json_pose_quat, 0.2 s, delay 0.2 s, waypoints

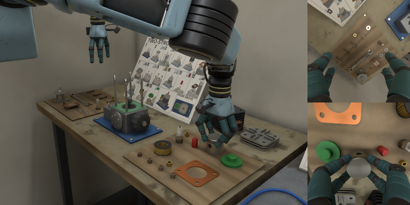R 534 -254 40, 0 0 -100, -3 100 0, 28, tips 19 -22 130, 19 23 130, -19 24 131, -19 -23 130. L 511 344 195, 0 0 -100, -70 -71 0, 103, tips 19 60 131, 19 -60 131, -19 -60 131, -19 60 131. Base. Camera -68 -682 412, 61 71 -34, 76 -65 0
{"right": {"position": [0.534, -0.254, 0.040], "rotation": [0.002, -0.016, 1.000, 0.001], "gripper": 0.028, "thumb": [0.019, -0.022, 0.130], "index": [0.019, 0.023, 0.130], "middle": [-0.019, 0.024, 0.131], "ring": [-0.019, -0.023, 0.130]}, "left": {"position": [0.511, 0.344, 0.195], "rotation": [0.001, 0.925, -0.379, 0.002], "gripper": 0.103, "thumb": [0.019, 0.060, 0.131], "index": [0.019, -0.060, 0.131], "middle": [-0.019, -0.060, 0.131], "ring": [-0.019, 0.060, 0.131]}, "base": [0.000, 0.000, 0.000]}

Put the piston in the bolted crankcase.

{"right": {"position": [0.532, -0.249, 0.059], "rotation": [0.000, -0.012, 1.000, 0.000], "gripper": 0.014, "thumb": [0.019, -0.008, 0.126], "index": [0.019, 0.000, 0.122], "middle": [-0.019, -0.001, 0.121], "ring": [-0.019, 0.000, 0.122]}, "left": {"position": [0.511, 0.345, 0.195], "rotation": [0.002, 0.924, -0.383, 0.000], "thumb": [0.019, 0.059, 0.131], "index": [0.019, -0.059, 0.131], "middle": [-0.019, -0.059, 0.131], "ring": [-0.019, 0.061, 0.131]}}
